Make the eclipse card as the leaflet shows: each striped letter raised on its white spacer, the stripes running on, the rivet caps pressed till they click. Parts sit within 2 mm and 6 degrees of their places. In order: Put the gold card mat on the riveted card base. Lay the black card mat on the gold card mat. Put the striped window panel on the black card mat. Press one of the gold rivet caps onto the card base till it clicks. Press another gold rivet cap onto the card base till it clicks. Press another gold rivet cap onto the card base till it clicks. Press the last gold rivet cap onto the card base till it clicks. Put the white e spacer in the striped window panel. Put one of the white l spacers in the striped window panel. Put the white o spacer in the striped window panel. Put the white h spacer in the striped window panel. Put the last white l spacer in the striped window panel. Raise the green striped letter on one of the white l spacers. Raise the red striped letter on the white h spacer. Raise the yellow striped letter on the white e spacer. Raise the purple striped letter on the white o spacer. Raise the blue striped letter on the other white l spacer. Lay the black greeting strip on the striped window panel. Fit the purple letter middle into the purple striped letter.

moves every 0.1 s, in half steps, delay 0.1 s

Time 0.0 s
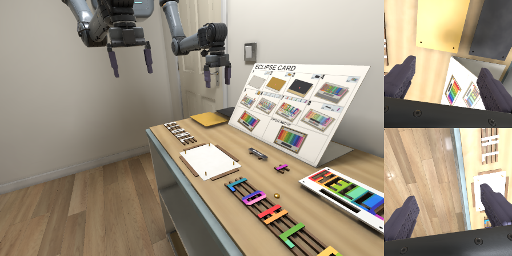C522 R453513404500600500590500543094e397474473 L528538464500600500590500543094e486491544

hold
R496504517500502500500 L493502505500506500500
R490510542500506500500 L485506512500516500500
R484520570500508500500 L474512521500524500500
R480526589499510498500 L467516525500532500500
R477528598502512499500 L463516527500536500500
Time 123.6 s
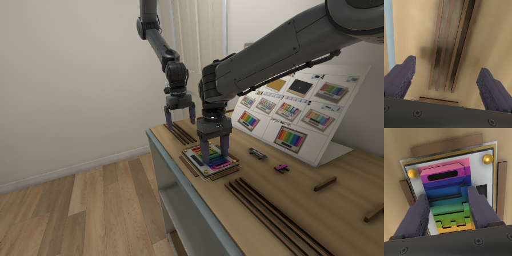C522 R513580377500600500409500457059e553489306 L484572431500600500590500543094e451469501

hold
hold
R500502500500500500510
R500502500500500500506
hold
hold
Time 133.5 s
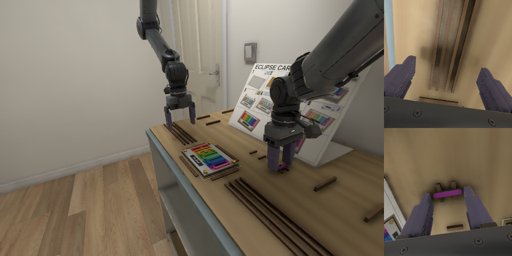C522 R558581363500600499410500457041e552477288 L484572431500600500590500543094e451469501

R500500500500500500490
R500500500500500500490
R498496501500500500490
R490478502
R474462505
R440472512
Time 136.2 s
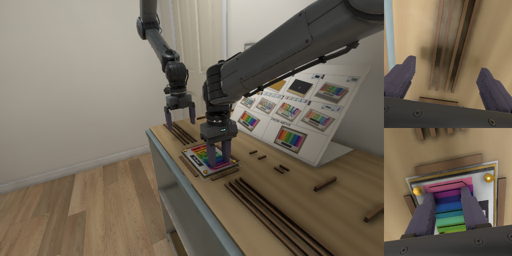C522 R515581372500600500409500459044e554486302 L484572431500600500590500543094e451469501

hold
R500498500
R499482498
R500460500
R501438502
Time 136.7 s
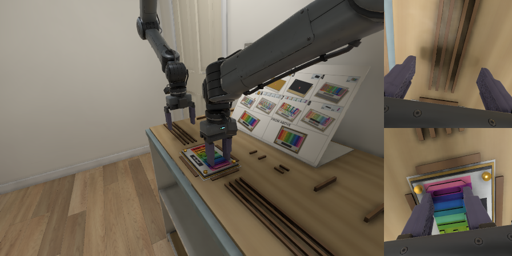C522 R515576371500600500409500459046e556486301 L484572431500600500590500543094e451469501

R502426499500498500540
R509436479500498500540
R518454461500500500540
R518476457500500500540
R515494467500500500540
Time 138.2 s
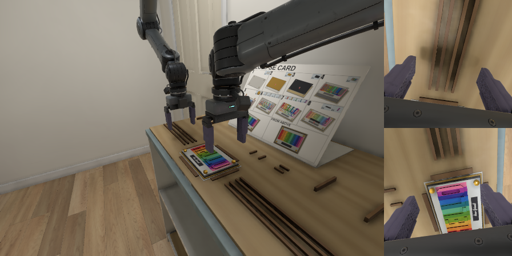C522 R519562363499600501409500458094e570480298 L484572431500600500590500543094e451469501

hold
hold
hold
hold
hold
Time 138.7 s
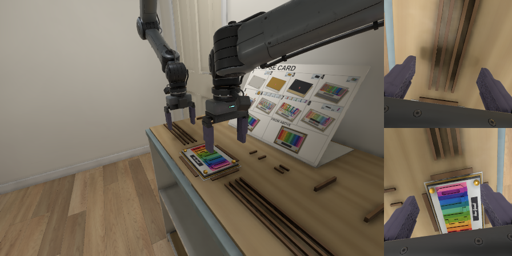C522 R519562363499600501409500458094e570480298 L484572431500600500590500543094e451469501

done
